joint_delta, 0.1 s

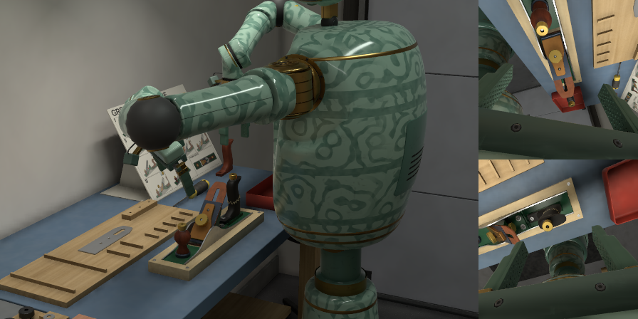R joints 115 27 -111 128 122 -84 129, 356 -84 1124, 0 0 -100, -15 -99 0, 83. L joints 90 73 -96 132 118 -69 133, 364 199 1098, -1 -49 -87, 87 -44 23, 110. Torso joints 452. Base. Camera -441 1504 1616, 42 -86 -30, -90 -44 0

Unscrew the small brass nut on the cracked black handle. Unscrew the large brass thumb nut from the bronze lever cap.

R475453482486450537579474 L394490476471432676531460 B500500500
